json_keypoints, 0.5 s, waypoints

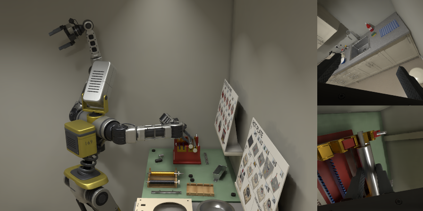R 572 -247 985, 52 -53 -67, 47 -48 74, 23. L -21 277 1624, -78 47 -42, 59 31 -75, 110. Base. Camera -906 -1544 1806, 65 70 -29, 73 -68 -1
{"right": {"points": [509.8, -182.9, 1065.4, 562.0, -236.6, 969.1, 582.3, -257.3, 1001.5]}, "left": {"points": [73.1, 220.8, 1674.6, 17.6, 297.0, 1575.9, -58.7, 256.4, 1673.0]}, "base": [0.0, 0.0, 0.000]}

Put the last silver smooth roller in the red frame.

{"right": {"points": [509.7, -182.5, 1053.6, 567.6, -241.9, 966.3, 576.9, -251.4, 981.2]}, "left": {"points": [72.7, 221.0, 1674.6, 17.2, 297.1, 1575.9, -59.1, 256.5, 1673.0]}, "base": [-0.1, 0.0, 0.000]}
